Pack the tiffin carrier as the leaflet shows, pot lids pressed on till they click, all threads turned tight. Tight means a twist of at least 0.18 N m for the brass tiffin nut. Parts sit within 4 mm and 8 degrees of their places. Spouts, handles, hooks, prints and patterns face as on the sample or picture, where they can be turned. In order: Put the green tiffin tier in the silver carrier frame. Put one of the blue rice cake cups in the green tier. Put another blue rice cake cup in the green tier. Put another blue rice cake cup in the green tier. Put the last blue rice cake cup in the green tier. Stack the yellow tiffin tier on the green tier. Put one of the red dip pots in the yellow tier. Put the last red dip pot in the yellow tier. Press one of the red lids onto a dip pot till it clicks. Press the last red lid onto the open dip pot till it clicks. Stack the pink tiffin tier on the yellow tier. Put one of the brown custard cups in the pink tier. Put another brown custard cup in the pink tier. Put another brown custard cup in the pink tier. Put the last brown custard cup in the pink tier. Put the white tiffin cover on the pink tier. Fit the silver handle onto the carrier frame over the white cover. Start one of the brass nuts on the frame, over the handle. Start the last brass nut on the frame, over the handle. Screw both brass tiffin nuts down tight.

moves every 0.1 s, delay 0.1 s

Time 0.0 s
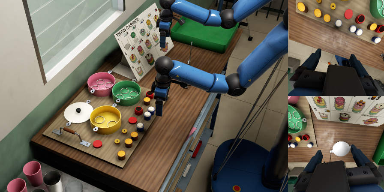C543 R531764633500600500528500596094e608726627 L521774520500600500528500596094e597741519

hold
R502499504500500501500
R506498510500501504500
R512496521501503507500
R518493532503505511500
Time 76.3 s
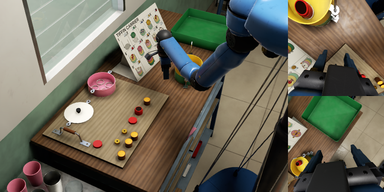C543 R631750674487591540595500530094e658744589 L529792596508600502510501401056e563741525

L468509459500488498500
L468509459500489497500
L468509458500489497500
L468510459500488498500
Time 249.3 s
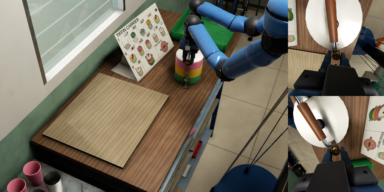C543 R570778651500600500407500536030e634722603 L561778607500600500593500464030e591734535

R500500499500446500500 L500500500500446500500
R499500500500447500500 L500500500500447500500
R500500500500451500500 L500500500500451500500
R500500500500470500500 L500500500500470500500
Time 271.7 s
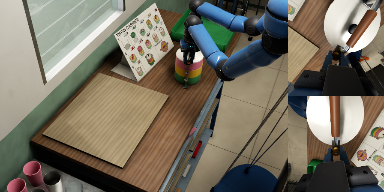C543 R570779651500600499400500505025e634722603 L561779607500600500600500508025e591734535

R500500500500525500500
R500500500
hold
hold
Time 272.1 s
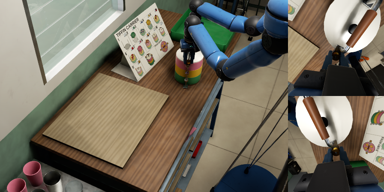C543 R570779651500600499407500537025e634722603 L561779607500600500600500508025e591734535

R500500500500519500500
R500500500500535500500
R500500500500525500500
hold
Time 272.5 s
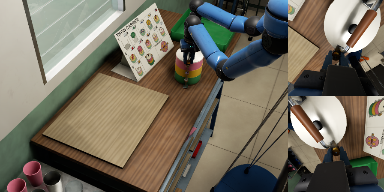C543 R571779651500600499420500560025e634722603 L561779607500600500600500508025e591734535

hold
R499500500500519500500
R499500500500535500500
R499500500500525500500
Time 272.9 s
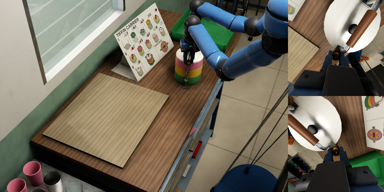C543 R571779651500600499432501573025e634722603 L561779607500600500600500508025e591734535

R499499500500509500500
hold
hold
R500499500501501500510 L500500500500500500510
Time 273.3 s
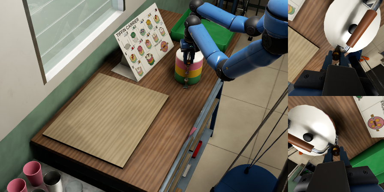C543 R570779650500600499449501586025e634722603 L561779607500600500600500508025e591734535

R500499500501501500507 L500500500500500500507
hold
hold
hold
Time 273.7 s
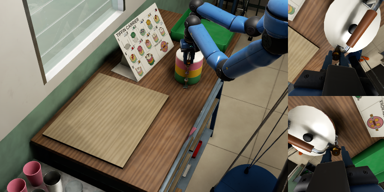C543 R570779651500600500450500587035e634722603 L561779607500600500600500508031e591734535

R500501500
hold
hold
hold
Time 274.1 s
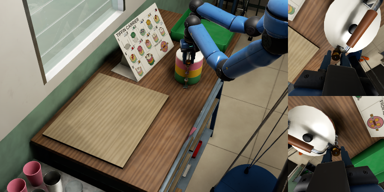C543 R570779651500600500450500587032e634722603 L560779607500600500600500508032e591734535

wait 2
R501492500 L500492499
R503483499500500501500 L500485498501500500500
R511478497502500504500 L499481493504500502500
R520475495505500507500 L499480488508500504500
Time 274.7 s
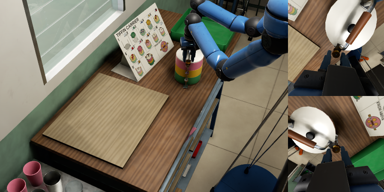C543 R571774650499600501450499587032e635723602 L560774607499600501600501508032e591734535

R527473493507500509500 L499479485512500505500
R533473491508500511500 L499479483514500506500
R533476492508500511538 L498480482515500507500
R525483494506500508500 L497481482515500507500
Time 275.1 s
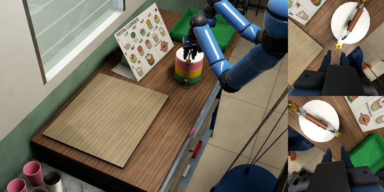C543 R584762647484598512452482586032e648735595 L559765600491598520599507508032e595741524

R515490497503500504500 L497483484512500506538
L497488489508500504500
R500500501500500500500 L498493494505500502500
R499500501
